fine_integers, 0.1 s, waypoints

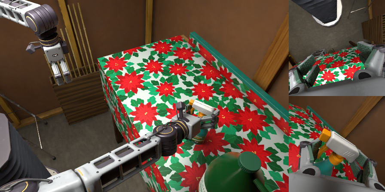R 932 -328 176, 91 30 -27, 38 -87 32, 90. L 506 47 233, 0 0 -100, 0 100 0, 112. Camera 510 -666 817, 30 59 -75, 90 -44 1
93163,-32790,17634,23619,8013,18809,9004,50596,4682,23307,-5,-31388,-29,11198

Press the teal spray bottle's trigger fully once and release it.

93099,-32654,17591,23801,7954,18775,8949,50588,4607,23316,-4,-31401,-16,11200
